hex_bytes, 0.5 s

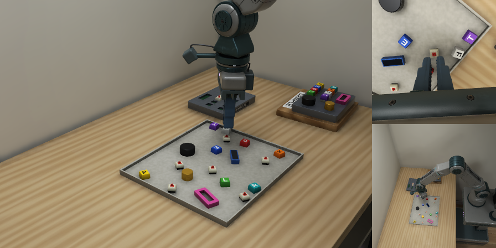R 101 444 890, 0 100 -1, -1 1 100, 8. Base. Camera 1318, 1 45 89, 100 -2 0

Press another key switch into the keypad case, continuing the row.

80F80892C8017FD7E3EB6800800800
